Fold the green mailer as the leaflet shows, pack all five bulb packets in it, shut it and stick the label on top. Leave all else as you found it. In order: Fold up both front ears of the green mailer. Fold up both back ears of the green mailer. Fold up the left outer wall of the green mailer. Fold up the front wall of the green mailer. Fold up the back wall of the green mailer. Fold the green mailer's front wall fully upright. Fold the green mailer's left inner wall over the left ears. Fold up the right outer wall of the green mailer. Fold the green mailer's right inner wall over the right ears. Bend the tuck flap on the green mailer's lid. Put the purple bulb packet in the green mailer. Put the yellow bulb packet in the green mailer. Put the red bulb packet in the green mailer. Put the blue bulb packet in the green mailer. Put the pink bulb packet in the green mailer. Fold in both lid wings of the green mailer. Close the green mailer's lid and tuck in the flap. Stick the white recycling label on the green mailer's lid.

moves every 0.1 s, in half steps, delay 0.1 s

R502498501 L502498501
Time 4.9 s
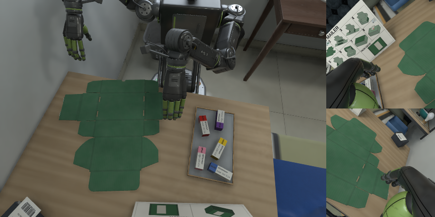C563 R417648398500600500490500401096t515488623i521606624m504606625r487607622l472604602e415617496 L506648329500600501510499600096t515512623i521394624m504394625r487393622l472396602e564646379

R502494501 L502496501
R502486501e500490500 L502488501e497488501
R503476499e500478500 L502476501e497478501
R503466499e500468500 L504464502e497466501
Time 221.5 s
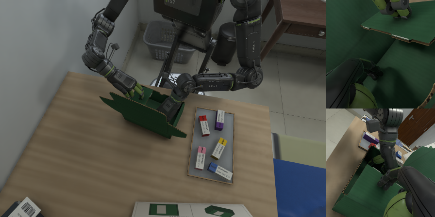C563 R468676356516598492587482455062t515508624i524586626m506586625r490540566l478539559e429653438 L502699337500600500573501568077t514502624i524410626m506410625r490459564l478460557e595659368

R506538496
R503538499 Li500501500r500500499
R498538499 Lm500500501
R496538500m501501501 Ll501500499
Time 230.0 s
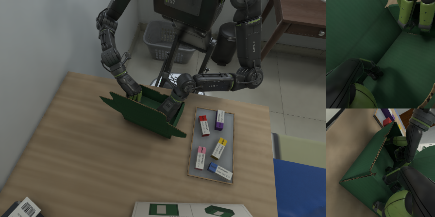C563 R464690355485593465589497455003t515537624i525555623m501556623r490543556l478542551e430659450 L502699337499600500573501568076t514502624i524411625m506410624r490460564l479461558e595659368

R497514501t501524490i497494498m503492496 Lr500500501
R499524502t500519493i499496499m499496498 Lm500499501
R499528502504502502500t499516494i499498499m499498499
R500530500504504504500t501514495
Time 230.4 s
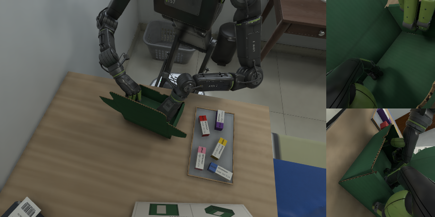C563 R464690354489592462590493457005t515537624i523556624m507557624r490544556l478542551e430659451 L502699337500600500573500568076t514501624i524409625m506409625r490460565l479461558e594659368

R500532500508504506500t501512496i500498499m499498499
R502534501508504506500t501511497i500499500
R502538501508504506500t500510497m499499500
R502540501510504507500t500509497m500499500
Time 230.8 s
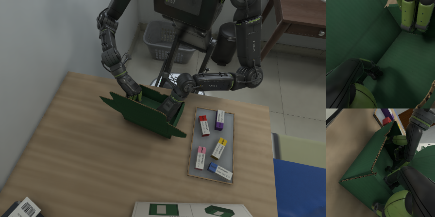C563 R464690354484592464589498454006t516536624i523557624m506557623r490544555l478542551e430659450 L502699337500600500573500568076t514500624i524409625m506409625r490460565l479461558e594659368

hold
R501538503508502502500i500499500
Rt500509498i501500500
R500538504
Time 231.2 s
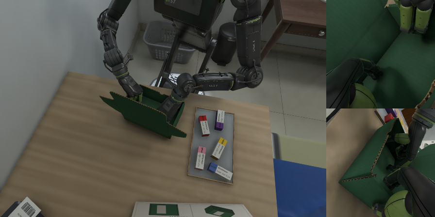C563 R464691354480592466588502452006t516535624i523556624m506557624r490543553l478542551e431659448 L502699337500600500573500568076t514500624i524409625m506409625r490460565l479461558e594659368

hold
Ri499500500
R498502495500500500500
hold
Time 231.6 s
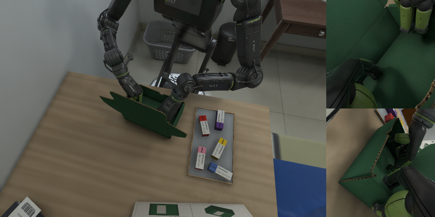C563 R464691354480592466588502452007t515535625i523557624m506557624r490543553l478542551e431659448 L502699337500600500573500568076t514500624i524409625m506409625r490460565l479461558e594659368

Rt500508497
hold
R502504496
R501500498500500500500
Rt499507498
Rt499508498i500498499m500497499
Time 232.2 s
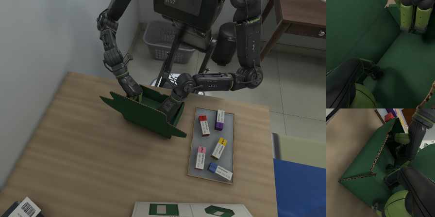C563 R464690354479591465588502452007t516536624i523557625m506558624r490544555l478542551e431659449 L502699337500600500573500568077t514501624i524410625m506410624r490460565l479461558e594659368

hold
Rt499506498m500498499
Rt500502499i500499500m500499500
Rt500499500i500501500m500501500
Rt500497500i500503500m500503500
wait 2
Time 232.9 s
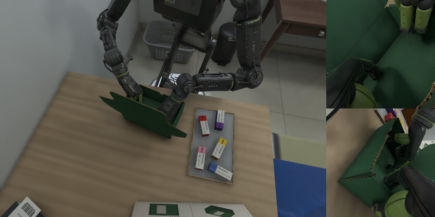C563 R464690354480592465588502452011t516534624i523559624m506560624r490543555l478542551e431659449 L502699337500600500573500568077t514501624i524410625m506410624r490460565l479461558e594659368

Rt500494500i500505501m500505500r500500501l500500501
Rt499491500i500509501m500509501r500498504l501498503
Ri500509501r500496505l501498505
Rt499495500r500499506l501499503
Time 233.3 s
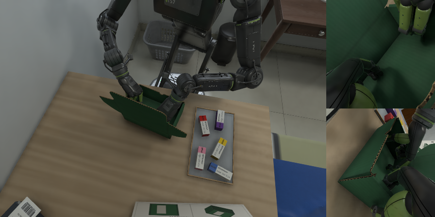C563 R464690354480591465588501452024t516527624i523566625m506567625r490542557l478540553e431659449 L502699337500600500573500568077t514501624i524409625m506410624r490460565l479461558e594659368

Rm500502500r500499505l500500502
Rr500499505l500500502
Rt500495500i501505500m500505500r500500505
R500512504505500498500t500494500i501506500m500506500r500500506
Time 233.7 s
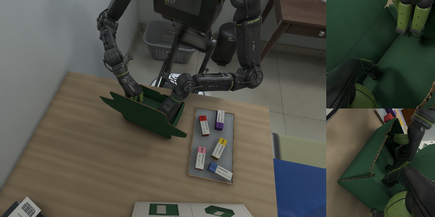C563 R464690354480591465588501452031t515524624i523570625m506570625r490540562l478540556e431659449 L502699337500600500573500568077t514501624i524409625m506410624r490460565l479461558e594659368

R504516511508500497500r500500507l501500502
R505492513506500496500t500497500i500503500m500503500r500500508
R507466517504498497500t500497500i500502500m500502500r499501508
R505440513499498497500t500498500l500500501
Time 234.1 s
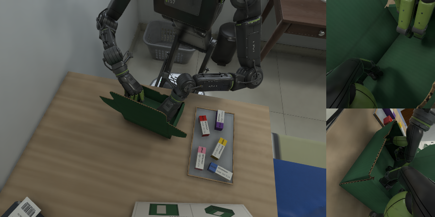C563 R465688356482593467588501453043t515518624i524576625m507576625r490540569l479540559e430659449 L502699337500600500573500568077t514501624i524409625m506410624r490460565l479461558e594659368

R504430511500500496500t500498500i500502500m500502500r500500499
R501430507499504493500
R497434505499510488500t500499500
R494438504497518483500r500500498
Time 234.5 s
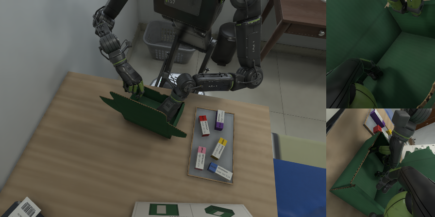C563 R466672359486593466586495450047t515516624i524578625m507578625r490540569l479540559e426655448 L502699337500600500573500568077t514501624i524410625m506410624r490460565l479461558e594659368

R493440501497524479500t500499500i500501500m500501500r500500498
R491442500497526474500r500500498
R489442499497526474500t500499500r500500498
R489442499498528477500
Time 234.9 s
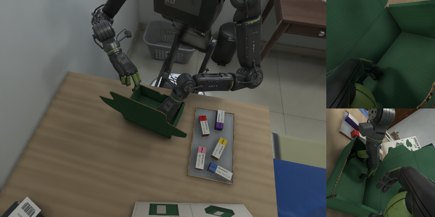C563 R464660359495594466576481437048t515515624i524579625m507579625r490540567l479540559e425654450 L502699337500600500573500568077t514501624i524410625m506410624r490460565l479461558e594659368

R490442497498528477500t500499500i500501500m500501500
R490442497496526476500e506506496
R490442497496526476500t500499500
R488444496499528475500
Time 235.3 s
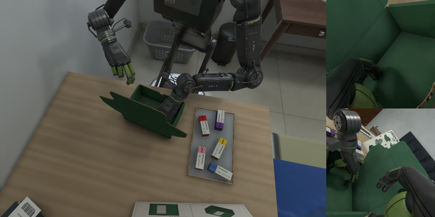C563 R462646359506593464554466423050t515515624i524579625m507580625r490540566l479540559e426655449 L502699337500600500573500568077t514501624i524410625m506410624r490460565l479461558e594659368

R488444492499528475500t500499500i500501500m500501500
R493448487498526477500
R495452484500526478500
R494460481507526477500
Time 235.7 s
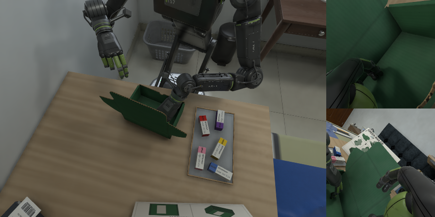C563 R461635357515591461531458415052t515514624i524580625m507580625r490540566l479540559e427655445 L502699337500600500573500568077t514501624i524410625m506410624r490460565l479461558e594659368

R494464481512526477500
R495468479513526478500
R496470476513524478500
R495472473515524478500
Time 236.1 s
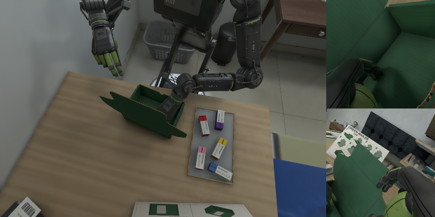C563 R460628353524591466507463407052t515514624i524580625m507581625r490540566l479540559e429652437 L502699337500600500573500568077t514501624i524410625m506410624r490460565l479461558e594659368

R495472473515526478500
R495472473513526478500
R496472471513524478500
R496472471513524478500
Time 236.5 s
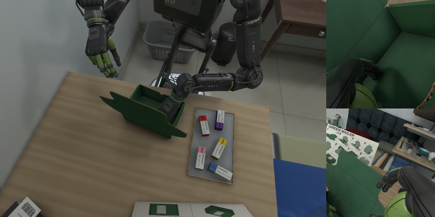C563 R459622348534589470484474405052t515514624i524580625m507581625r490540566l479540559e431647427 L502699337500600500573500568077t514501624i524410625m506410624r490460565l479461558e594659368

R496472471513526478500
R496476471513526478500
R495480469512524479500e504470469
R496490462510518485500e495468479
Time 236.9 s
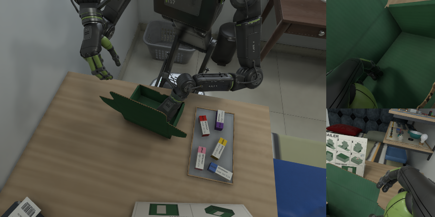C563 R459617342543586472463488408052t515514624i524580625m507581625r490540566l479540559e433641419 L502699337500600500573500568077t514502624i524410625m506410624r490460565l479461558e594659368

R495500455507512490500e500476482
R496514445e503484486
R498524441e495484493
R499518462e491490500
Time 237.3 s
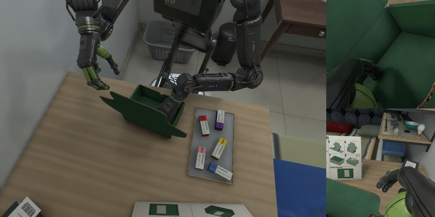C563 R458619331546585472458493410052t515514624i524580625m507581625r490540566l479540559e432636416 L502699337500600500573500568077t514502624i524410625m506410624r490460565l479461558e594659368

R500508487
hold
hold
R505516489503500499500t500501500i500499500
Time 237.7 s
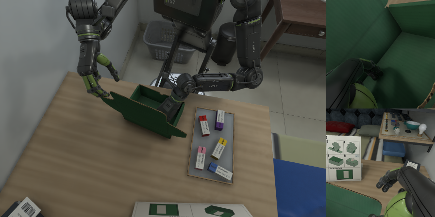C563 R458620329545585472458493410052t515514624i524580625m507581625r490540566l479540559e432636416 L502699337500600500573500568077t514502624i524410625m506410624r490460565l479461558e595659368

R512532479505500498500t501507500i499497500m500497500r500500499
R518540473506500496500t500504500i500496500m500496500e506502496
R517538475506500496500t501509499i499495499m500495499l500500499e496494500
R510524485t500499500i500498500m500498500l500499500e495496502
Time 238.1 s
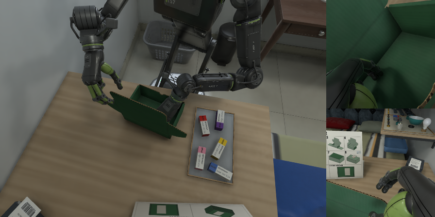C563 R461626325547585475458497409044t515518624i524577625m507578625r490540566l479540559e434637416 L502699337500600500573500568077t514502624i524410625m506410624r490460565l479461558e595659368

hold
R500500500r500500501
Rt500504500i500495500m500495500
hold
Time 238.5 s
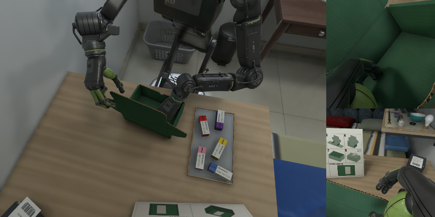C563 R461629324547585476458498409042t515518624i523575625m507575625r490540566l478539559e433636416 L502699337500600500573500568077t514502624i524410625m506410624r490460565l479461558e594659368

Ri500495500m500495500
Rt500504500i500495500m500495500
Rt500504500i500495500m500495500
Ri500495500m500495500
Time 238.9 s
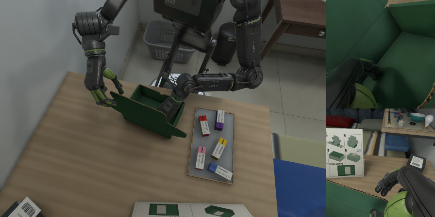C563 R461629324547585476458498409031t515523624i523569625m507569625r490540566l478539559e433636416 L502699337500600500573500568077t514502624i524410625m506410624r490460565l479461558e594659368

Rt500504500i500495500m500495500
Rt500504500i500495500m500495500
Rt500504500i500495500m500495500
Rt500504500i500495500m500495500
